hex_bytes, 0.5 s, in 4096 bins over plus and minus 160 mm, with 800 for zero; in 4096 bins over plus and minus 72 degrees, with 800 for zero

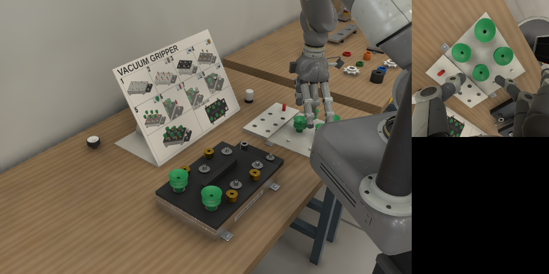R 314 614 1080, 0 100 0, 15 0 -99, 64, tips 0 -44 176, 30 124 157, 0 43 178, -30 125 157. Base. Camera 1510, 0 56 83, 100 0 0

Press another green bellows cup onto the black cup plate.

7ED80F8988007FA8099C28008327FF8008008008007C8800800800800800800800
